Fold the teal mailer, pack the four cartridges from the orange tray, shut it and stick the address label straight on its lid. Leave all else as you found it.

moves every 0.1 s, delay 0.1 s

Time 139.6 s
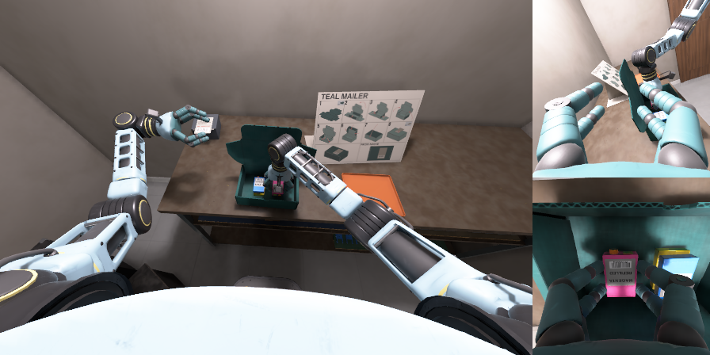C557 R511654340500600500400500509039t519471631i519527631m481527631r481472631e559598279 L449595360600504504502543410048t518532630i519468631m481468631r481532631e418596284 E504556

Rt500504500i500493499m500493499r500507499 L516489502
R501496499500498500500t500499500i500499500m500499500r500499500 L529481505
R501481498501492502500t500498500i500502500m500502500r500498500 L529481505
R502463498503484505500t500496500i500504500m500504500r500496500 L520487503
R503444496504477509500t500495500i500507500m500507500r500494500
R505433495505472512500r500495500
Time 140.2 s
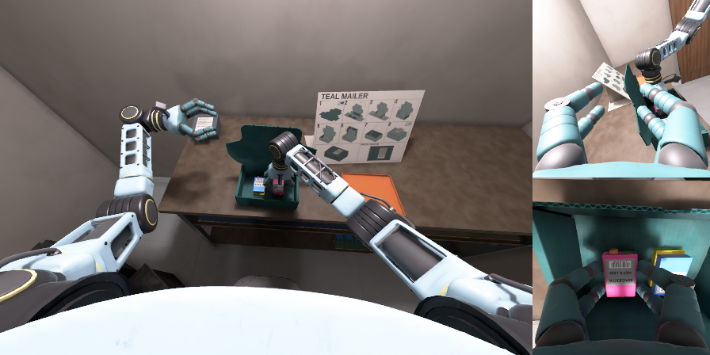C557 R511650340498600501400498503044t519469631i519529631m481529631r481469631e560598279 L456590361600504503501543410048t518532630i519468631m481468631r481532631e421596285 E504556

R510428494505470514500r500497500
R516427495506470515500t500501500i500501500m500501500r500501500
R523428496508470515500m500499500
R530430498510471515500t500505500i500495500m500495500r500505500e542481502
R537434501513472516500t500505500r500505500
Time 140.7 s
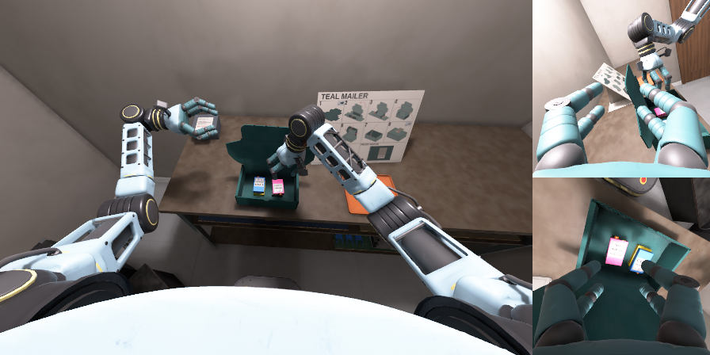C557 R514623338479598505408482465052t519466631i519534631m481534631r481466631e572595280 L457590361600504504502543410048t518532630i519468631m481468631r481532631e422596285 E504556

R544438504515473517500t500510500i500490500m500490500r500510500
R551444509519472518500t500505500i500495500m500495500r500505500
R555450514522471519500t500506500i500490500m500490500r500506500
R557459519526470519500t500505500i500495500m500495500r500506500
R556467522528469518500t500505500i500495500m500495500
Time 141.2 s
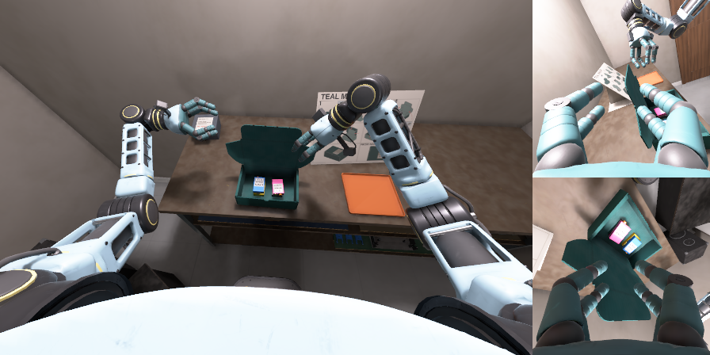C557 R530600341455588512433476430035t519475631i519525631m481526631r481474631e590589277 L457590361600504504502543410048t518532630i519468631m481468631r481532631e422596285 E504556

R552475523530469516500t500502500i500499500m500499500r500503500
R546481522529471514500t500503499i500494498m500493498r500506498
R533488515522479510500t500502500i500498500m500498500r500502500
R518494508t500503499i500496499m500495499r500505499
R507498502506496502500t500506499i500492498m500492498r500509498
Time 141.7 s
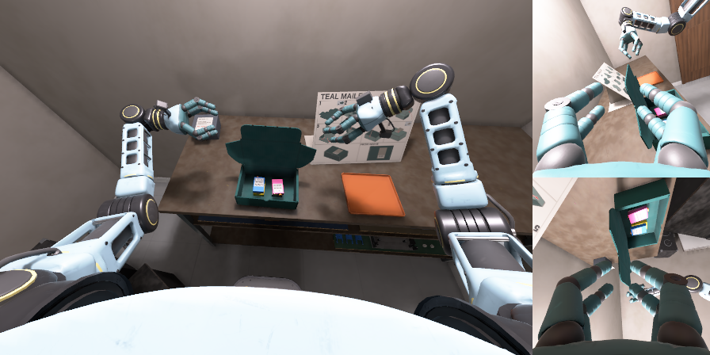C557 R549589350431570519470496405022t519480631i519519630m481518630r481481630e597586272 L457590361600504504502543410048t518532630i519468631m481468631r481532631e421596285 E504556

R502499500t500501500i500499500m500498500r500502500
Rt500499501i500502501m500503501r500497501
Rt500497501
Rr500496501
hold
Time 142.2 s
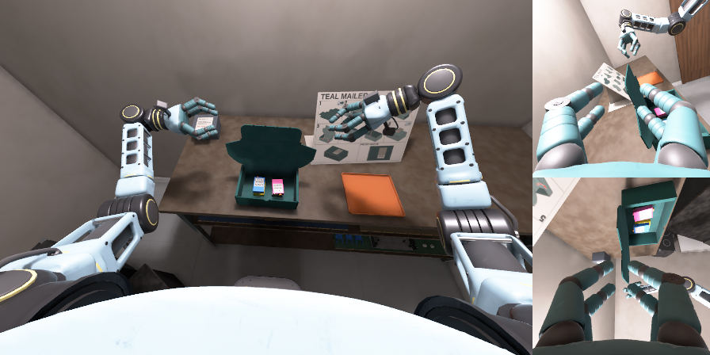C557 R551589351429568520474500404019t519482631i519517630m481517631r481483631e598586272 L457590361600504504502543410048t518532630i519468631m481468631r481532631e421596285 E504556

R499500499
hold
hold
R499502498 L500502498
R499508498e498509502 L500508498e500508501
R499517499e498518502 L500517498e500517501
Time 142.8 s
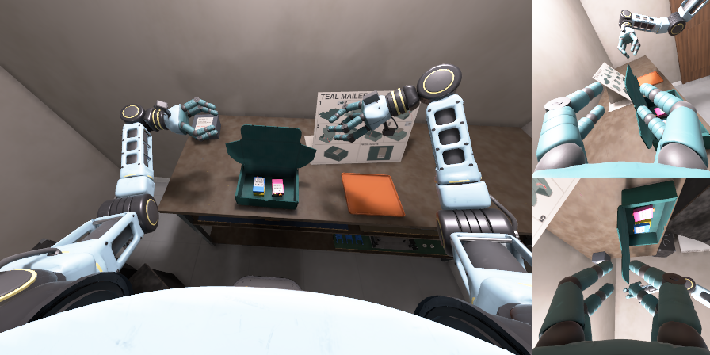C557 R550589351429568520474500404021t519481631i519518631m481519631r481481631e598587272 L457590361600504504502543410048t518532630i519468631m481468631r481532631e421596285 E504556

R500526499e498526502 L500526499e500525501
R500533499e498530501 L500533499e500528501
R500533499e499530500 L500533499e500528501
R500531499e499529501 L500531499e500528501
R500528499e499528502 L500528499e500528501
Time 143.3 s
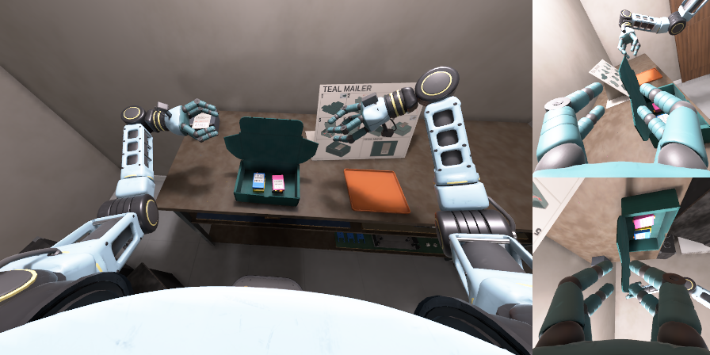C557 R550590350429568520474500404021t519481631i519518631m481519631r481481631e598587271 L457591361600504504502543410048t518532630i519468631m481468631r481532631e421597285 E504556

R500523498e499527503 L500523499e500528502
R500515499e499520504 L500515499e500520502
hold
hold
hold
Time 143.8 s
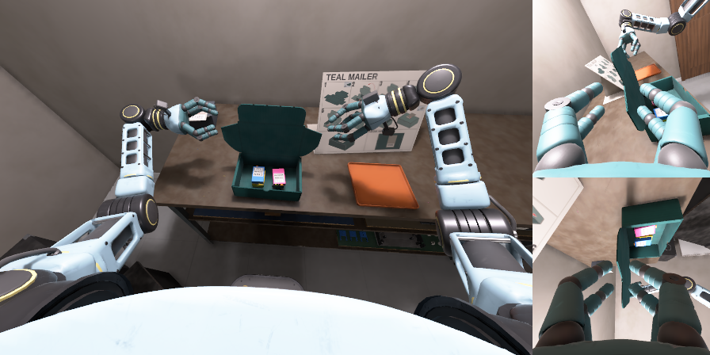C557 R550589351429568520474500404021t519481631i519518631m481519631r481481631e598587272 L457589361600504504502543410048t518532630i519468631m481468631r481532631e421596285 E504556

hold
hold
R493507501 L519501498499500500500
R486514503 L538502498
R477523506 L551501496
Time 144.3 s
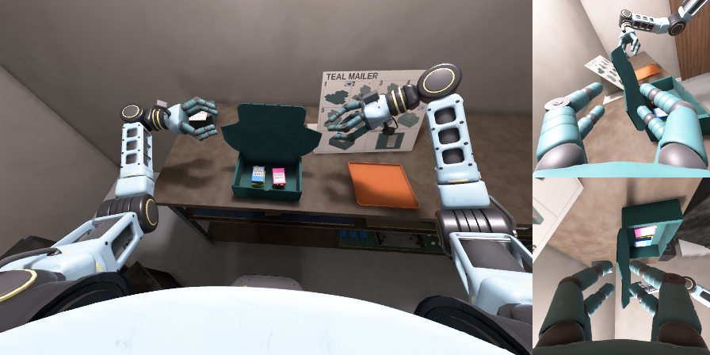C557 R550589351429568520474500404021t519481631i519518631m481519631r481481631e597587272 L458589361600504504502543410048t518532630i519468631m481468631r481532631e422597285 E504556

R472528507 L552500495499500500500
R471528508 L550499494
R474525506t500505500i500496500m500495500r500505500 L546499494
R482517504 L533499495
Rt500505500i500496500m500495500r500505500
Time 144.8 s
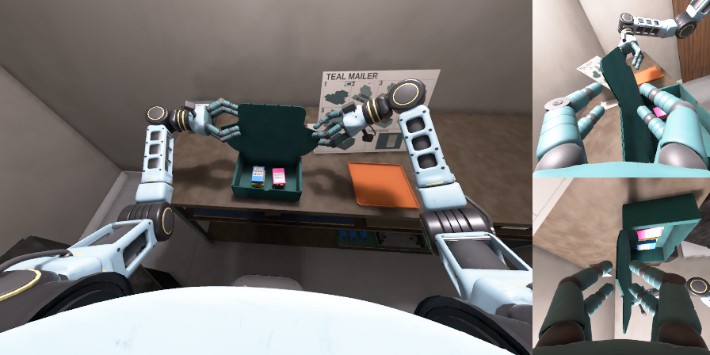C557 R540599354429568519474500403020t519482631i519518631m481519631r481482631e592590273 L477590360600504504502542409048t518532630i519468631m481468631r481532631e430601283 E504556

Rt500505500i500496500m500495500r500505500 L507499498
Rt500505500i500496500m500495500r500505500
Rt500505500i500496500m500495500r500505500
Rt500505500i500496500m500495500r500505500
Rt500500499i500496500m500498500r500505500
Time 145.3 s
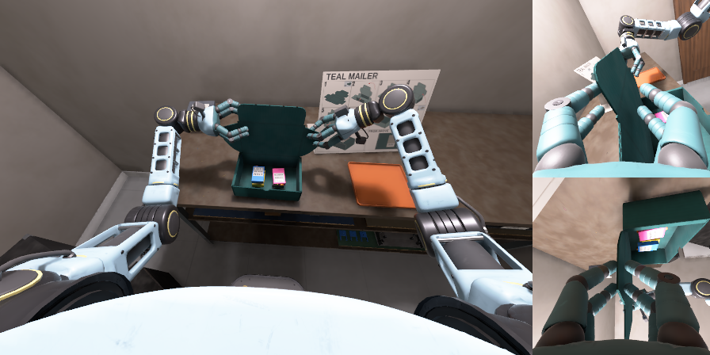C557 R538601355429568520474500404006t519490631i519512631m481511631r481489631e591591273 L482590360600504504502542409048t518532630i519468631m481468631r481532631e433602282 E504556

Rt500499500i500496500m500500499r500505500
Ri500496501r500504500
Ri500496500r500501499
Rt500504498i500495497m500492497r500507496
Rt500512494i500484490m500481491r500518490
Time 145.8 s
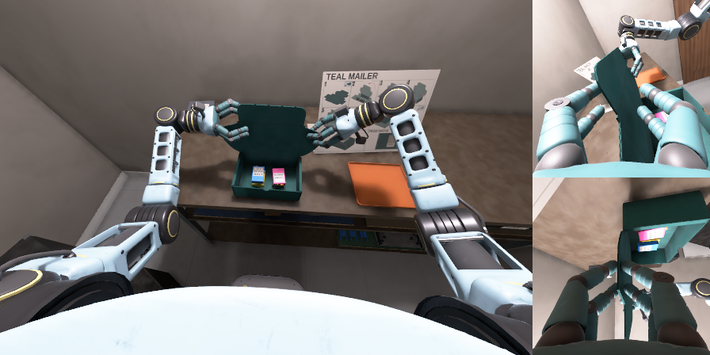C557 R538601355429568520474500404002t518489631i519507632m481511631r481494632e591591273 L482590360600504504502542409048t518532630i519468631m481468631r481532631e433602282 E504556

Rt500519490i500474483m500471484r500528482
Rt500519489i500473482m500471482r500529480 L500499499502500500500i500501500
R500499499t500518490 L499497499509500501500t500495500i500509499m500508499r500491499
L499494499517500502500t500496500i500505500m500504500r500495500
L498492498525500503500t500495500m500504500
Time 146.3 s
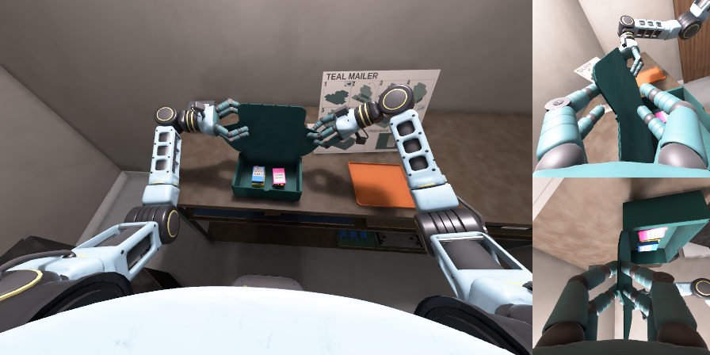C557 R538601354429568520474500404000t518492630i519505630m481508630r481495630e591591273 L482590360600504504502543410046t518532631i519469631m481469631r481531631e433602282 E504556

L497492496529500503500i500504500m500504500r500496500
L497494493531500503500t500491498i500515496m500514496r500486496
L497496490532500504500t500489497i500520494m500519495r500481494
L497499488533500504500t500485495i500526490m500524491r500475490
L496502488535501504500t500490497i500522491m500516494r500477491
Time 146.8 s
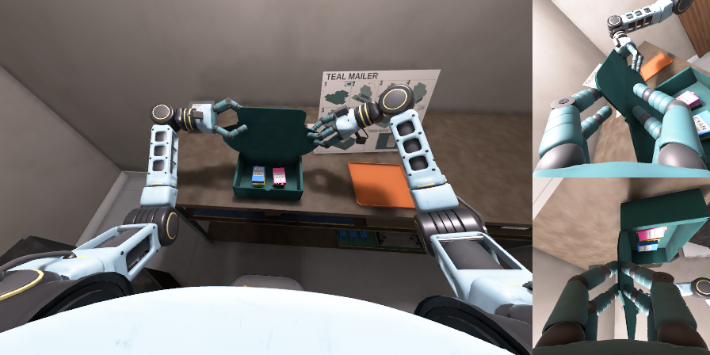C557 R538601355429568520474501403000t518492630i519505630m481508630r481496630e591591273 L481587358600506506499573431027t518521629i519478630m481482628r481523630e432603281 E504556

L495505488537501504500t500493498i500522491m500511496r500477491
Ri500474483m500470481r500526482 L495508489540501504500t500500501i500514494m500500501r500486495
L495513489541500504500t500508503i500502499m500490504r500496499
L495516489542500505500t500509505i500492504m500482508r500505503
L496518490542500505500i500491504m500481507
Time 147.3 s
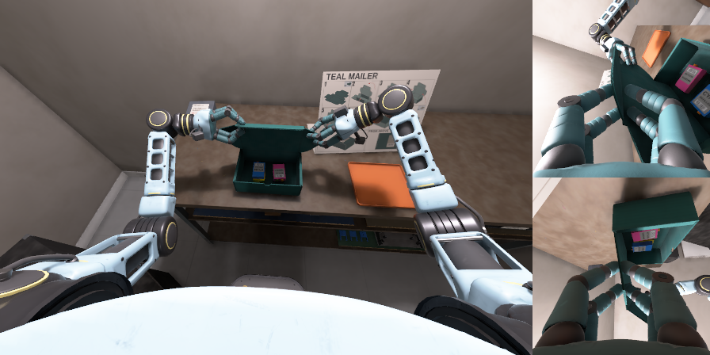C557 R537601355429568520474501403000t518492630i519505630m481510631r481497630e591591273 L480589354599508509494596474011t518513627i519486628m481493626r481516628e431607276 E504556

L497517491541500505500m500488505r500507504
L499518493536500505500m500497501r500506503
L499519494530501504500i500507499m500502499r500506502
L500516496520501503500i500509499m500503499
Rm500469480r500525483 L500509498510500501500i500511498
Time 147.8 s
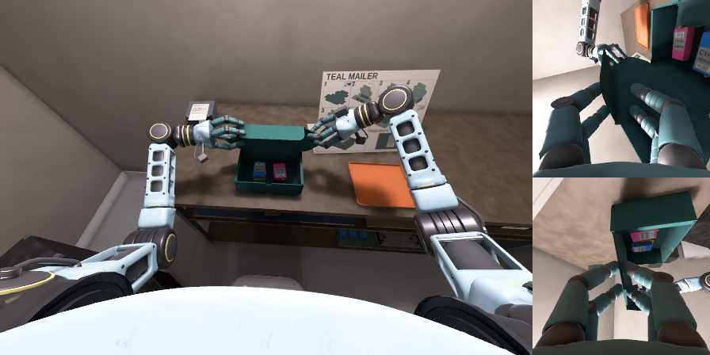C557 R538601355429568520474501403000t518492630i519505630m481510631r481497629e591591274 L479596352599508514489596524034t518520631i519470633m481477632r481521632e431610270 E504556

L500499499497500500500i500513498m500504499r500502500
L500491501485500499500i500513497m500505499r500501500
L501486503474500498500i500513497m500506499
L501484505466500496500i500511497m500505499r500498499
L501483506461500495500i500510497m500502500
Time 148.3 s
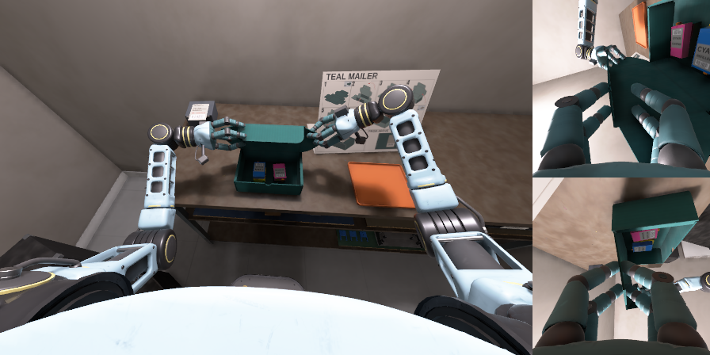C557 R538601355429568520474501403000t518492629i519505630m481510631r481497630e591591274 L479595352599508513489597521027t518520631i519478632m481479631r481523632e431610271 E504556

Rt500517491m500468479 L501482507458500495500t500501500i500507497m500498500
L502483508457500495500
L500485509459500495500t500502500i500503498m500497500r500500499
L492490508468500496500i500501499
L481494506479500497500i500499499
